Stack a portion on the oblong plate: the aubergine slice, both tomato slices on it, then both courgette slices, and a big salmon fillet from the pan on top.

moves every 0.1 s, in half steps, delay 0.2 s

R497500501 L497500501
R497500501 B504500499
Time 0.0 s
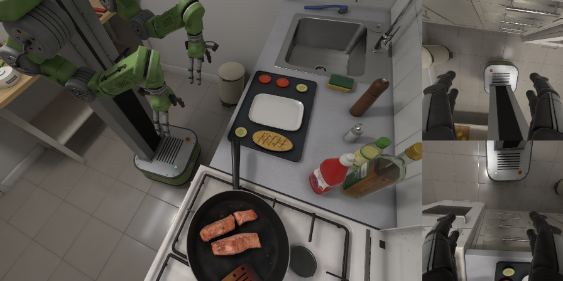C559 R447645364500600500531500595126t518426647i518574647m482574647r482426647e377610380 L475645431500600500469500405126t518574647i518426647m482426647r482574647e415610471

B513499496
B526497493
L508502496 B538495489
B548494487
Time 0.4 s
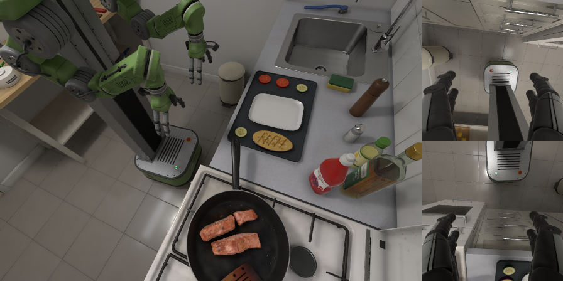C559 R448644363500600500532500595126t518426647i518574647m482574647r482426647e379610379 L477644429501600500468500405126t518574647i518426647m482426647r482574647e417610470

R511504493 B554494485
B557494484
B554494484
B548494486
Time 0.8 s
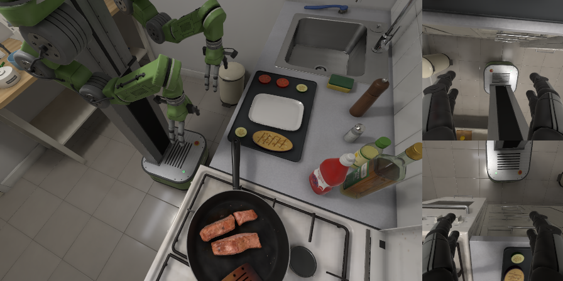C559 R465645351500600500536500593126t518426647i518574647m482574647r482426647e394610371 L496645416500600500464500407126t518574647i518426647m482426647r482574647e435610460

B539495489
B528497493
B514499496
hold
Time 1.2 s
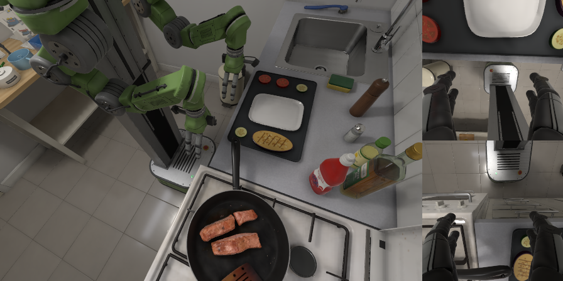C559 R479645340500600500539500592126t518426647i518574647m482574647r482426647e409610362 L513645404500600500461500408126t518574647i518426647m482426647r482574647e454610450

hold
hold
hold
hold
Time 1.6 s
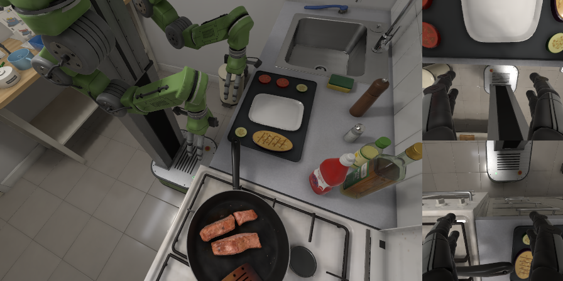C559 R480644339500600500539500592126t518426647i518574647m482574647r482426647e411610360 L513644403500600500461500408126t518574647i518426647m482426647r482574647e457610448

hold
hold
hold
hold
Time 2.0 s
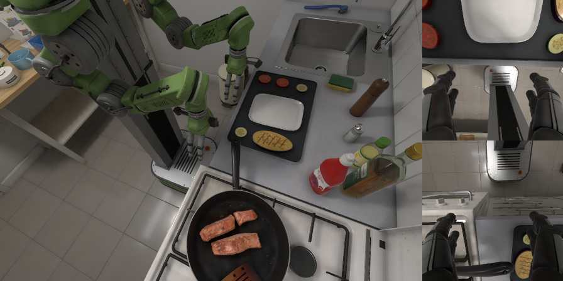C559 R481645339500600500539500592126t518426647i518574647m482574647r482426647e412610360 L514645403500600500461500408126t518574647i518426647m482426647r482574647e458610448

R494498485500492500500t500504500i500496500m500496500r500504500 L508500482t500496500i500504500m500504500r500496500
R494500468500482500500t500509500i500491500m500491500r500509500 L524502455t500490500i500510500m500510500r500490500
R494500460500476500500t500512500i500488500m500488500r500511500 L539502429t500488500i500512500m500512500r500488500
R494500460500474500500t500510500i500489500m500489500r500511500 L546502414t500490500i500511500m500511500r500489500
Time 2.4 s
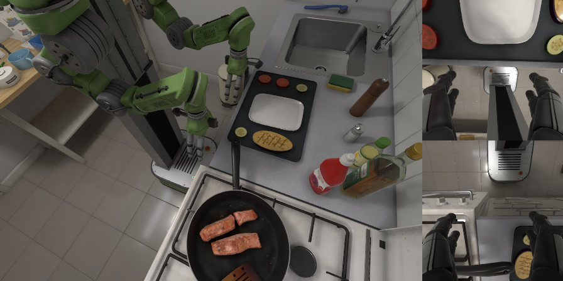C559 R480645337500600500536500593126t518428647i518571647m482571647r482429647e412609360 L515645400500600500461500408126t518572647i518428647m482428647r482572647e459610447

R494500460500476500500t500507500i500489500m500489500r500511500 L548504407t500493500i500504500m500504500r500496500
R493500464498478499500t500505500i500489500m500489500r500511500 L548502407498498499500t500497500e560490429
R492498478t500505500i500489500m500489500r500511500e507506498 L548502407t500502501i500506501m500506501r500494501e557478433
Rt500506500i500489500m500489500r500511500 L548500407t500504500i500502500m500502500r500498500e553472431
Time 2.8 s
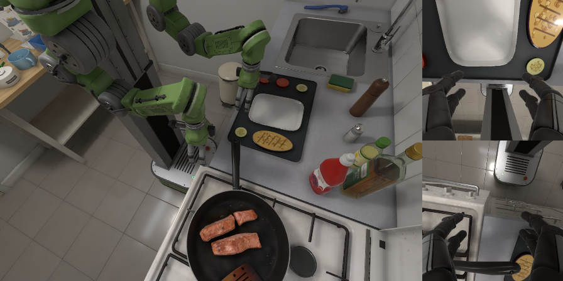C559 R479645329500600501519499598100t518441647i518557647m482557647r482443647e414609360 L524646383499600501461501408103t518559647i518440647m482440647r482560647e471610435

R497498501500500500500t500507500i500489500m500489500r500511500 L548502407t500499500i500502500m500502500r500498500e553476429
Rt500508500i500489500m500489500r500511500 L548502407497498497500t500496500i500503500m500503500r500497500
Rt500509500i500489500m500489500r500511500 L548504407t500498499i500500499m500500499r500500499
Rt500509500i500495500m500495500r500510500 L546502412t500498500i500503500m500503500r500497500
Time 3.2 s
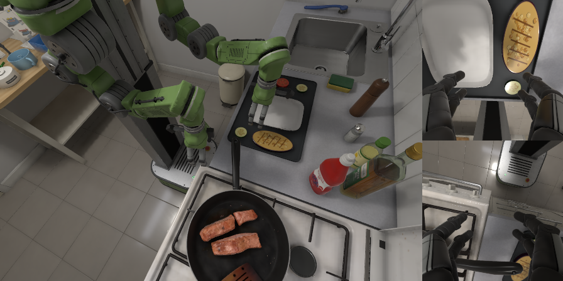C559 R478645327500600500515500599079t518448647i518544647m482544647r482456647e415610360 L535647364499600501461501408102t518560647i518442647m482442647r482558647e483604420

Rt500509500i500495500m500495500r500505500 L537500428t500500499i500498499m500498499r500502499
Rt500509500i500496500m500496500r500504500 L528498448i500498500m500498500r500502500
Rt500501499i500497499m500497499r500503499 L516498472
Rt500504499i500491498m500491498r500509498 L506498489
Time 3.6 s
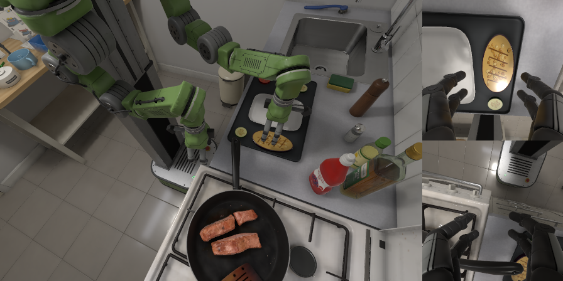C559 R479645326500600500516500599061t518459647i518536647m482536647r482465647e415610360 L544648347499600502462501407098t518558647i518444647m482444647r482556647e494599405

Rt500504500i500499500m500499500r500501500
Rt500504500i500497500m500497500r500503500 L501498503
Rt500506500i500495500m500495500r500503500
Rt500502500i500502500m500502500r500497500
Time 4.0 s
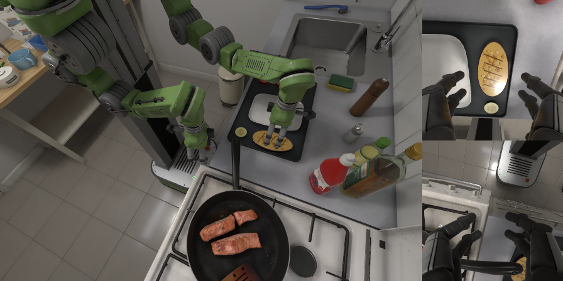C559 R478645327500600500516500599050t518465646i518531646m482531646r482470646e414610360 L545648345500600500462500407100t518558646i518442647m482442647r482558647e496597402

Rt500501500
hold
hold
hold
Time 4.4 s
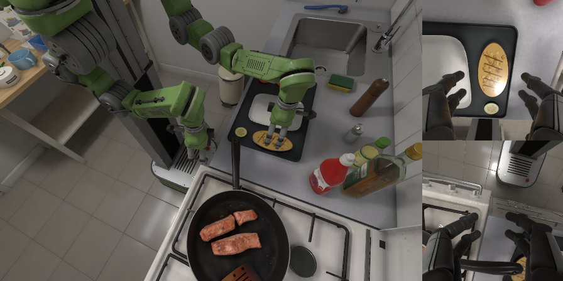C559 R478645327500600500516500599048t518468646i518532646m482532646r482468646e415610360 L545648345500600500462500407100t518558646i518442647m482442647r482558647e496598402

L497498503
R497498503
L497498503
R499498504
L499498504
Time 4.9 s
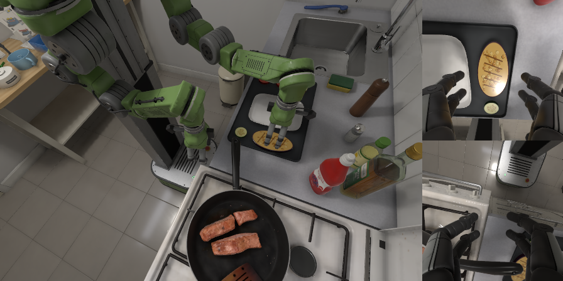C559 R478645327500600500516500599049t518467646i518533646m482533646r482467646e414610360 L545648345500600500462500407100t518558646i518442647m482442647r482558647e496598403

hold
L499506504t500494500i500505500m500505500r500495500
L497522501
L497540501
L497554501t500499500i500503500m500503500r500497500
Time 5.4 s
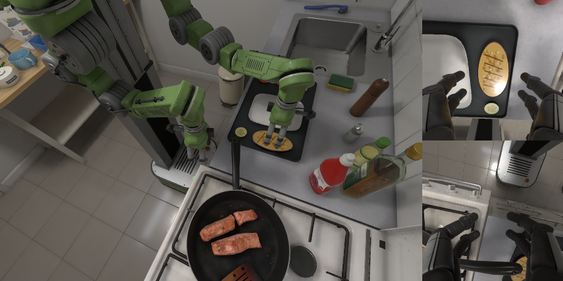C559 R478645327500600500516500599049t518467646i518533646m482533646r482467646e414610360 L545649345500600500462500407096t518555646i518444647m482444647r482556647e495598403

L497556501t500497501i500506501m500506501r500494501
L497548501t500500501i500501500m500501500r500499500
L499530508t500499500i500506500m500506500r500494500
L504512518t500501499i500498499m500498499r500502499
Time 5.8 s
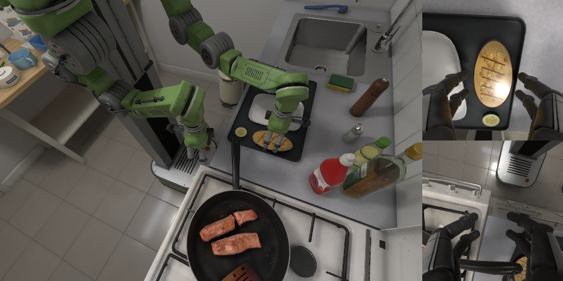C559 R478645327500600500516500599049t518467646i518533646m482533646r482467646e414610360 L545659345499600500462500407087t518551647i518449647m482449647r482551647e495603403

L507502523t500501500
L510498527t500501500r500503500
L507498523
L504500514i500498500m500496500
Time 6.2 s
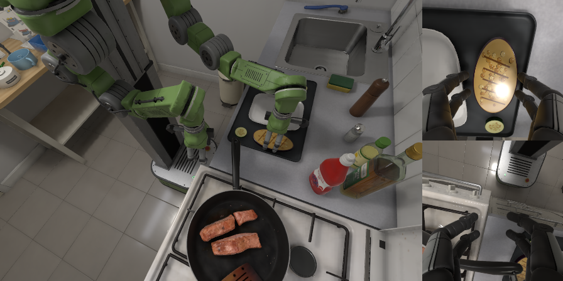C559 R478645327500600500516500599049t518467646i518533646m482533646r482467646e414610360 L546662347500600500462500407087t518552647i518450646m482451647r482552646e495605405

L499502502
L496502494i500498500m500495500
L494506492
L494510492
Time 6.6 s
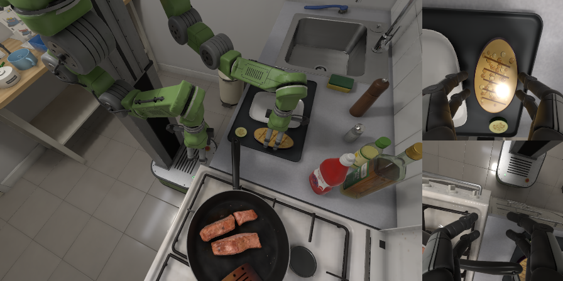C559 R478645327500600500516500599049t518467646i518533646m482533646r482467646e414610360 L547662349500600500462500407089t518553647i518448646m482449647r482553647e495606406

L497510497i500500501m500498500
L497510501i500501500m500500501
L499506504i500501500m500501500
Lm500502500
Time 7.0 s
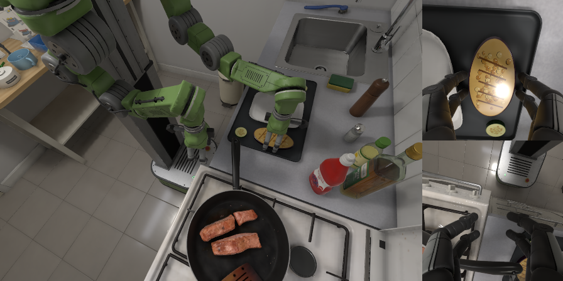C559 R478645327500600500516500599049t518467646i518533646m482533646r482467646e414610360 L546664347500600500462500407090t518552647i518447647m482446647r482553647e495606405

Lr500499500
hold
Lm500502500
Lt500495500i500506500m500506500r500494500
Lt500489500i500512500m500511500r500489500
Lt500489500i500513500m500512500r500487500
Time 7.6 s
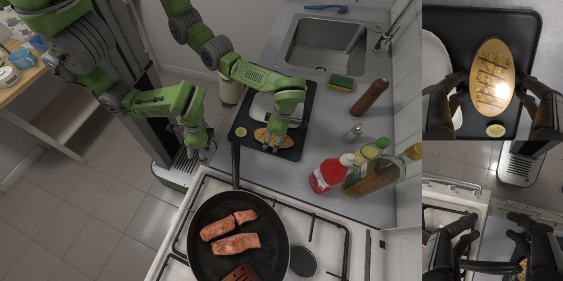C559 R478645327500600500516500599049t518467646i518533646m482533646r482467646e414610360 L546664348500600500462500407089t518552647i518448646m482447647r482553646e495606405

Lt500492500i500513500m500513500r500487500
Lt500504500i500507500m500501500r500487500
Lt500503500i500502500m500502500r500498500
Lt500499500i500506500m500506500r500494500
